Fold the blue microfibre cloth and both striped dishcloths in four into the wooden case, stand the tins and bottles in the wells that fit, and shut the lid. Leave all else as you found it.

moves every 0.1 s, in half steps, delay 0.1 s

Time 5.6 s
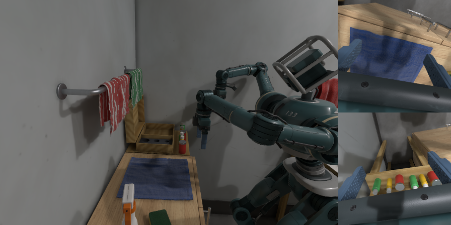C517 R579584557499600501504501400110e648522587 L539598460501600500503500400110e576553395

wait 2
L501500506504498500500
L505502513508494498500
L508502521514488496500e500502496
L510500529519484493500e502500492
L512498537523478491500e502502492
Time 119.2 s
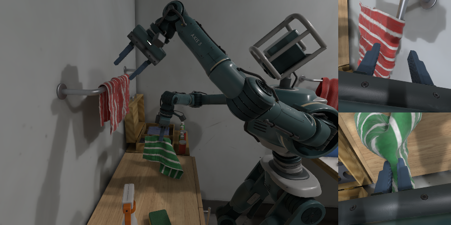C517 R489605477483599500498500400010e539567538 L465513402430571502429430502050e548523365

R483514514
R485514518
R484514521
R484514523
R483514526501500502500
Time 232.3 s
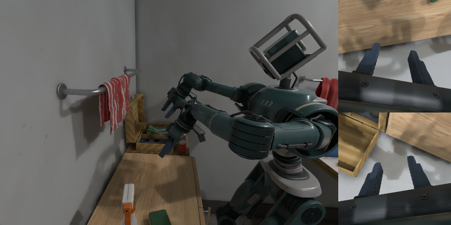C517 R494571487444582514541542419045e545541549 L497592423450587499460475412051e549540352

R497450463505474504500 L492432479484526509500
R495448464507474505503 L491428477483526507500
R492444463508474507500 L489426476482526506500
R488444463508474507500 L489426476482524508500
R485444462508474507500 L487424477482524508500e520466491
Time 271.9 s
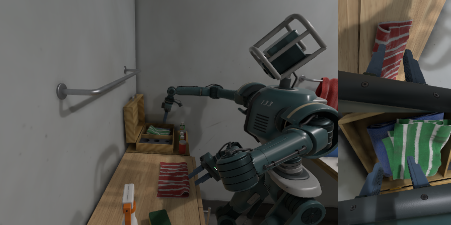C517 R493615583480598499498499400043e579560579 L528627428427568503432427502032e545568358

R514480432503500498504 L494492490
R514492432 L494494490
R514498432499498498500 L496496489500500500503
R513502430 L494496490500502500500
R513502427499500498504 L494496490500504500504
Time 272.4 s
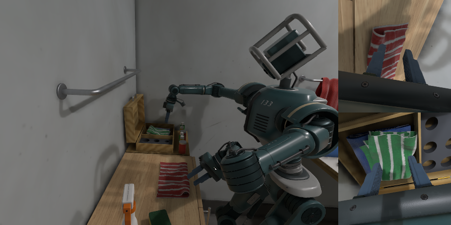C517 R496611564481598501498501400047e580558579 L526626425427568503432427502035e547565354

R515502422 L493494488500506500500
R517502421 L494494490500508500500
R517504418 L494496490499508498500
R516504417499498498503 L494496490499508498504
R515502415e470502485 L493494488500508500500
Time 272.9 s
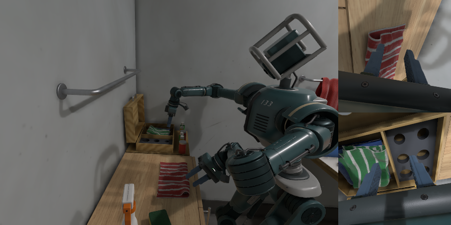C517 R500612543482598501498501400054e575560577 L525624422428569507432427507040e550562348

R515502415e470500485 L493496488500508500500
R517504414e466502481 L492496491500508500500
R514504413499500498504 L492496491500506500504
R513504414 L494496490500506500500
R514506416500498500500 L494496490500508500500
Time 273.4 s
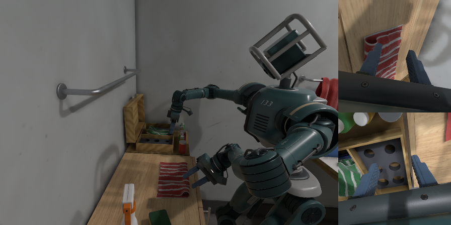C517 R504612519482598501499500400058e565561571 L523623419428569512432427511045e555558342

R515506418 L491494489500508500500
R511504420 L492496491499508498504e514484485
R510506422499500498500e454504457 L492498491499506498500e513482486
R509508421499500498503 L494496490500506500500
R510510418 L494496490500506500500
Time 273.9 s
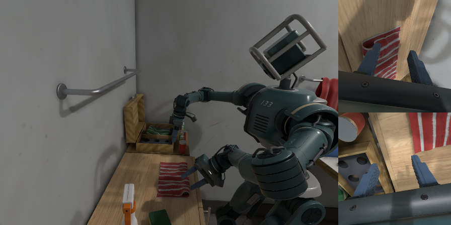C517 R507614497483598501499501400059e553563560 L521622416430569517433428516049e559555337

R511514415 L492498491500508500504
R508518419 L492498491500506500500
R508520419 L493498492500506500500
R507522424 L493498492500506500500
R506526430e472512440 L493498492500506500503
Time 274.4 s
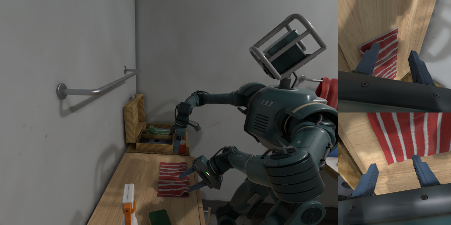C517 R509618474483599501499500400061e542568543 L519621414431569522434428520053e563553334

R506526439e478510446 L493498492500506500500
R507526448 L494498494499506498500e515502489
R504528459 L496500493499504498500e513502490
R502526467 L496500493500504500503
R502526476 L494498494500506500500
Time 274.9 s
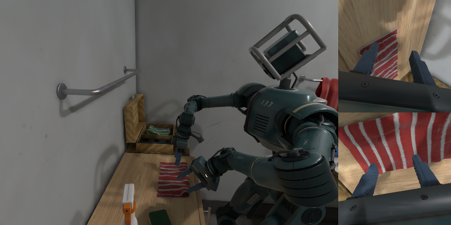C517 R511626459483599501499500400061e538572531 L517621412433570525435428524059e567552331

R502530483 L495500496
R501532490 L495500496500504500500
R500536493 L495500496
R500538496 L497500495500504500500
R500534496 L498500497
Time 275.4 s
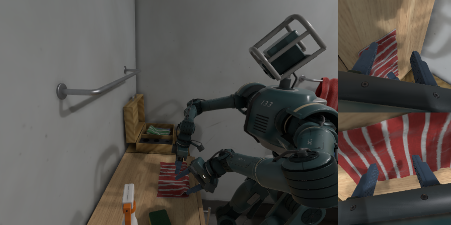C517 R511635456483599501499500400061e538577528 L516621411433569527436428526059e569551329

R501520497
R500506500
hold
hold
R500502500
R500512500
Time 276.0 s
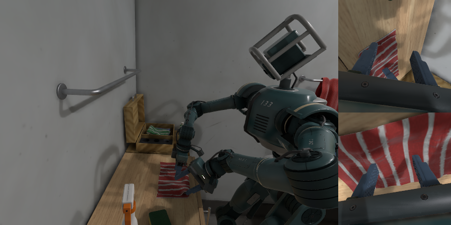C517 R511639455483599500499500400061e538578527 L516621411434569528436428527059e569551329

R500524500
R500532500
R502530499
R500520500
R500512500500500500497
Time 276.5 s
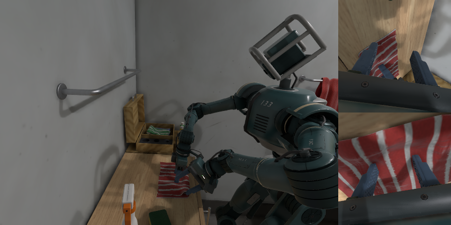C517 R511644455483598501499500400061e539581527 L516621411434569528436428527059e569551329

R500512500500500500496
hold
R501508502499500498503
hold
hold
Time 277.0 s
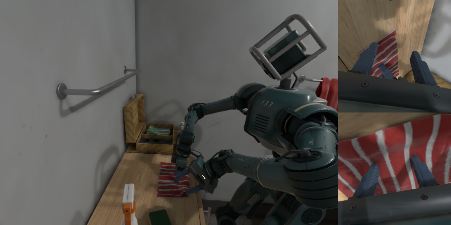C517 R511644455483598500500500400060e539581527 L516621411434569528436428527059e569551329

hold
hold
R501508502500500500496
hold
R501506502500500500497
hold
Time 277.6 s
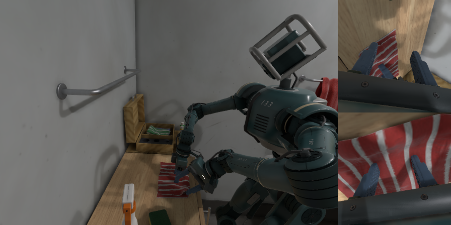C517 R511644455482598500500500400054e539581527 L516621411434569528436428527059e569551329

R501508502500500500497
hold
hold
hold
R501508502499500498496
hold
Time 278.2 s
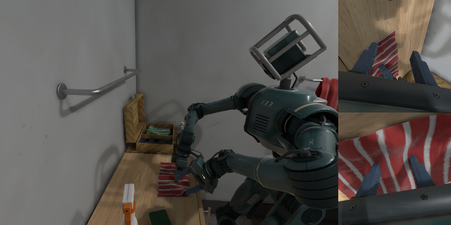C517 R511644455482598500500500400048e539581527 L516621411434569528436428527059e569551329

hold
hold
R502508499502502499495
hold
hold
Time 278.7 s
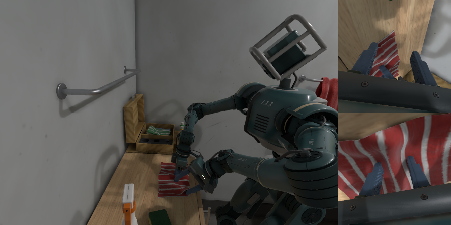C517 R511644455483598501499501400043e539581526 L516621411434569528436428527059e569551329

R501508502
R501508502499500498496
hold
R501508502500500500500
hold
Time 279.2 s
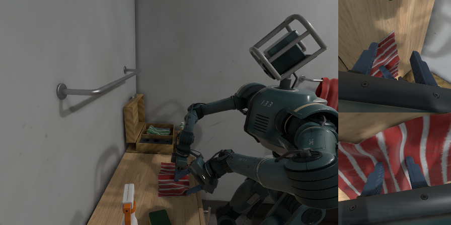C517 R511644455483598501499500400039e539581527 L516621411434569528436428527059e569551329

R501508502500500500495
hold
hold
hold
R503508501500500500496
hold
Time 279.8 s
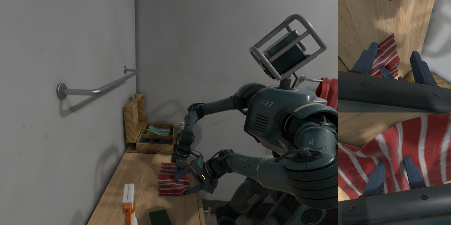C517 R511644455482598500500500400031e539581527 L516621411434569528436428527059e569551329

R501508502499500498497
hold
R501508502502500499497
hold
hold
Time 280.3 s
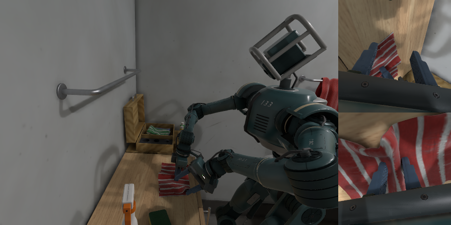C517 R511644455482598501500501400026e539581527 L516621411434569528436428527059e569551329

hold
R501508502499500498495
hold
hold
hold
R503508501500500500495
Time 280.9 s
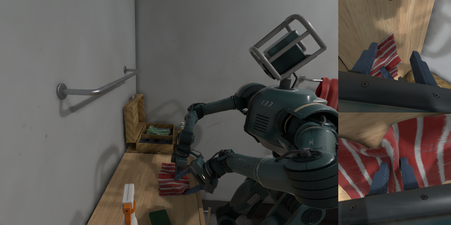C517 R511644455483598500500500400022e539581527 L516621411434569528436428527059e569551329

hold
hold
hold
R502508499500500500495
hold
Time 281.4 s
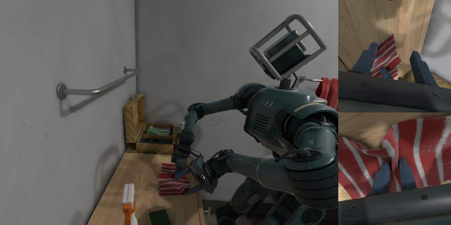C517 R511644455482598500500500400014e539581527 L516621411434569528436428527059e569551329

hold
hold
R503508501501502497495
hold
R502506499499500498500
hold
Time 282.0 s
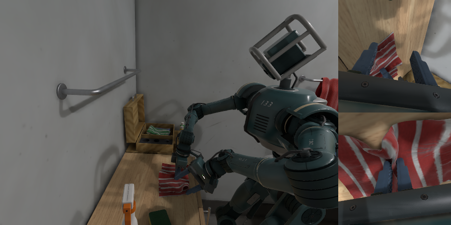C517 R511644455483598501499501400010e539581527 L516621411434569528436428527059e569551329

R502508499500500500497
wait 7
R502506499
hold
R502508499
hold
hold
hold
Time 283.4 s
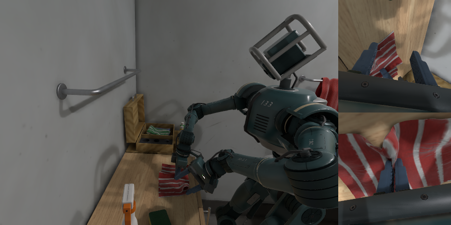C517 R511644455482598501499501400005e539581527 L516621411434569528436428527059e569551329

hold
hold
R502506499
hold
R502508499
hold
hold
hold
hold
hold
R502506499
hold
R502508499
hold
hold
hold
hold
hold
R502506499
hold
R502508499
hold
hold
hold
hold
hold
hold
R502506499
hold
R502508499
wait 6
R502506499
hold
R502508499
hold
hold
hold
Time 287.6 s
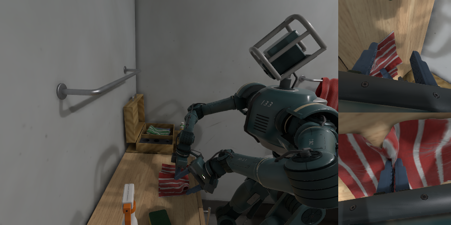C517 R511644455482598501499501400005e539582527 L516621411434569528436428527059e569551329

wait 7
R502506499
R502500499
R502490499
R500478500499500498495
R499470503 L500500500
R499468503
R500466500
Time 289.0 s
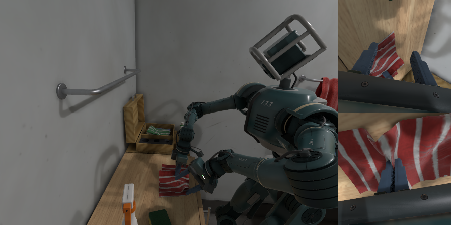C517 R511639455483599500500500400003e539579528 L516621411434569528436428527059e569551329

R501468502
R499468503
R498468501
R499470503
R501482502
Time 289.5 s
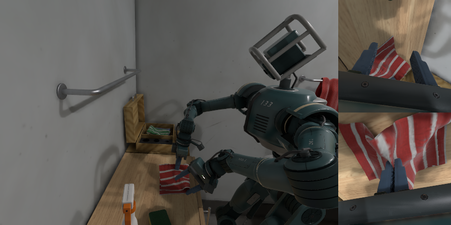C517 R511630456483599500500500400003e538576528 L516621411434569528436428527059e569551329

R500494500
hold
hold
hold
R500490500
R500478500501500502500e497482502
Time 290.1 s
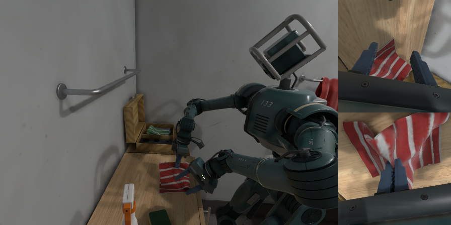C517 R511628456483599500500500400003e537575528 L516621411434570528436428527059e569551329

R500472500
R500472500
R498470501
R499470503
R501468502
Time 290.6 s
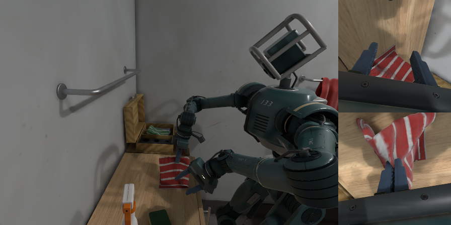C517 R511620456483598501500501400003e537570529 L516621411434570528436428527059e569551329

R501466502
R499464503
R499464503
R499462503
R498462504
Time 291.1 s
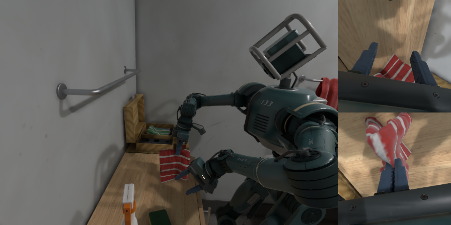C517 R511610457483598501499501400003e536566529 L516621411434569528436428527059e569551329

R496460509503500501500
R495458515507500500500
R494456522509500499500e498466504
R490452527510502501500e499450510
R490454534510502501500e502444515
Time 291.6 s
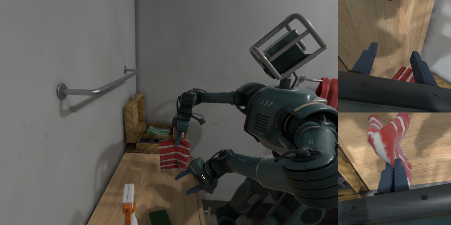C517 R509598461482598506499506400003e535557530 L516621411434569528436428527059e569551329

R487458538509502499500e507444519
R486468540509502499500e508448518
R486478543512502500500e509466520
R486484543512502500500e509468516
R487492545513502499500e510466513
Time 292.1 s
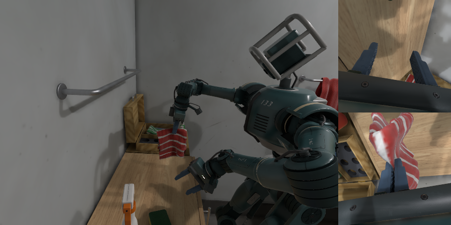C517 R506590472482597516497515401003e537545535 L516621411434569528436428527059e569551329

R485494550514502501500e510476517
R484494553514502501500e511472515
R482496557516502500500e513466515
R480496558516504500500
R481496559516502500500e512488521
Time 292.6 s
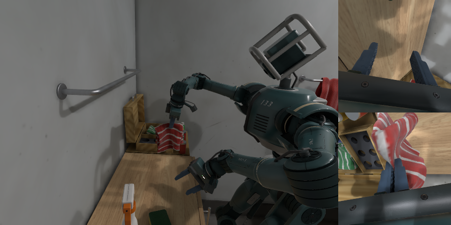C517 R501589487483594529495529404003e541538539 L516621411434569528436428527059e569551329

R482494564516502500500e515474519
R483494566514502501500e516476520
R483494566515502503500e515490521
R482496568517502502500e512498521
R482496568516502500500e511498519
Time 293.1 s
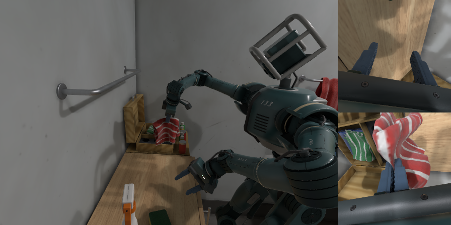C517 R496587505483589543493543410003e545534545 L516621411434570528436428527059e569551329

R481496567516502500500e511500519
R484498567516502500500e513498518
R485498566516502500500
R484496565515502503500
R487498561514502501500
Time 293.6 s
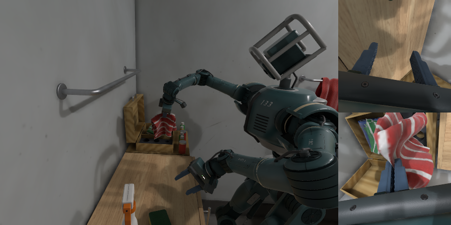C517 R492587523484581556492555417003e548534551 L516621411434570528436428527059e569551329

R488498563514502501500
R487500561514502501500
R487500561512502500500
R488502560512500500500e511500515
R488502560513500502500e513496515
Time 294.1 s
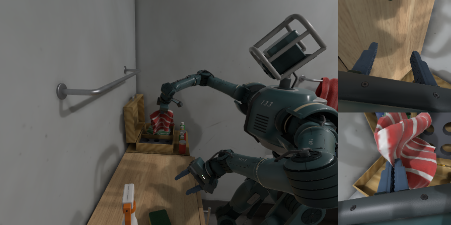C517 R489587540485574565490565424003e551535555 L516621411434569528436428527059e569551329

R489502557513500502500
R489502557512500500500
R489504557512502500500
R491504556512502500500
R492506553510500501500
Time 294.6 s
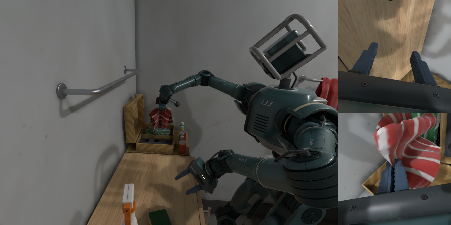C517 R486588556485566573489573432003e554536559 L516621411434570528436428527059e569551329

R492506551510500501500
R492506551510500501500
R493506548510500501500
R495504547510502501500
R496504544510502501500
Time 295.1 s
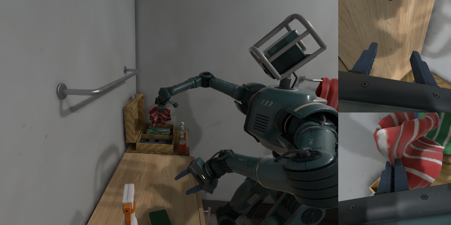C517 R484589570485559579488578439003e556539562 L516621411434569528436428527059e569551329

R497506543509500499500
R499506542509500499500
R499508538507500500500
R498510536505500501500
R499510535505500501500
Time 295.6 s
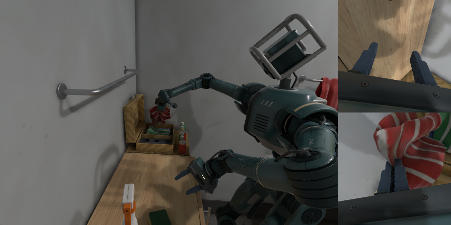C517 R484591581486554583488583445003e558541564 L516621411434569528436428527059e569551329

R501512534
R499512531504500500500
R500512528504502500500
R501512525
R502512527503500501500
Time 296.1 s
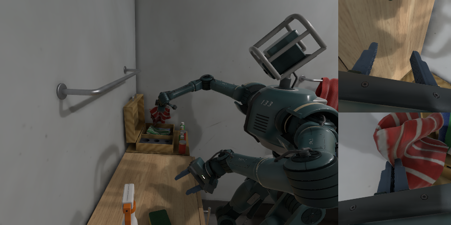C517 R484595589487551585487584448003e559543566 L516621411434569528436428527059e569551329

R501510525503500501500
R500510521503500501500e503514505
R500506512e503514505
hold
hold
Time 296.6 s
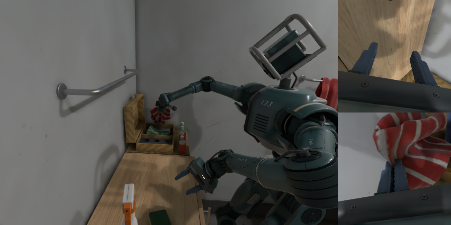C517 R484597594486549586487585449003e560546567 L516621411434569528436428527059e569551329

hold
hold
hold
hold
hold
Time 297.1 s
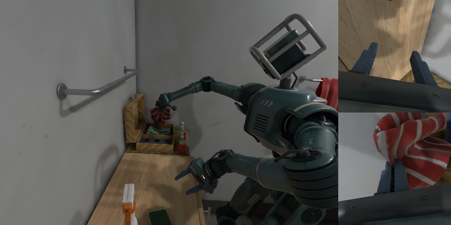C517 R484597594486549586487585449003e560546567 L516621411434570528436428527059e569551329

hold
R497500502
R492502507
R489504509
R489504509499500498500
R489504509
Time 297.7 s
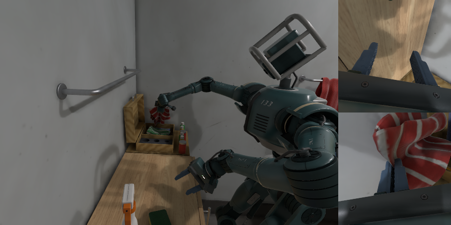C517 R482597595487550586488585449003e559547566 L516621411434569528436428527059e569551329

R487506510498500501500
R489508509
R489510509497500499500
R491512508
R493512508
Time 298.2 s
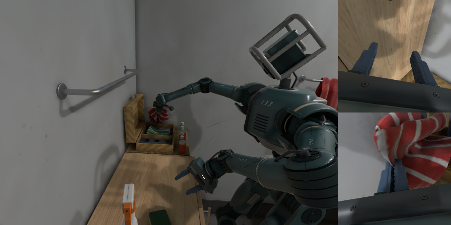C517 R479600598487551585488584447003e557548564 L516621411434569528436428527059e569551329

R497514506
R499516505
R501520506498500501500
R500522504
R501522502500500500500
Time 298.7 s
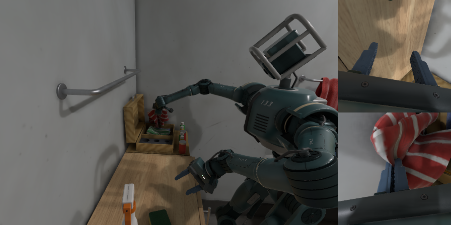C517 R479605600487552584487584446003e556550564 L516621411434569528436428527059e569551329

R500522500502500499500
R504520495
R507518489503500501500
R510514485504500500500
R511514482504500500500
